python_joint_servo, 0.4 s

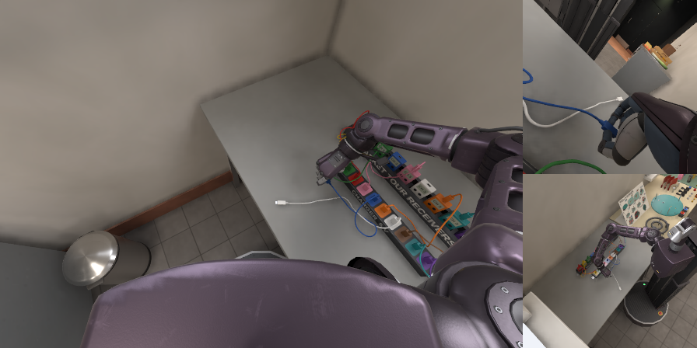R joints 70 53 -105 86 122 -62 -107, 389 -200 846, -1 2 -100, -53 85 2, 3, tips 15 27 89, 15 48 91, 6 37 54, -8 33 49, -18 34 44. Torso joints 732. Base. Head 0 63. Camera 114 -3 1433, 45 0 -89, 0 -100 0
arm.servo_j([1.218, 0.922, -1.836, 1.504, 2.137, -1.080, -1.866])
arm.gripper.move(0.003)
arm.move_thumb(0.015, 0.027, 0.089)
arm.move_index(0.015, 0.048, 0.091)
arm.move_middle(0.006, 0.037, 0.054)
arm.move_ring(-0.008, 0.033, 0.049)
arm.move_little(-0.018, 0.034, 0.044)
torso.move(0.732)
base.move(0.000, 0.000, 0.000)
head.move(-0.001, 1.099)

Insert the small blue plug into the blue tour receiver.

arm.servo_j([1.246, 0.991, -1.823, 1.580, 2.140, -1.060, -1.793])
arm.gripper.move(0.000)
arm.move_thumb(0.016, 0.033, 0.087)
arm.move_index(0.016, 0.042, 0.088)
arm.move_middle(0.006, 0.038, 0.053)
arm.move_ring(-0.009, 0.035, 0.048)
arm.move_little(-0.018, 0.035, 0.043)
head.move(0.002, 1.098)
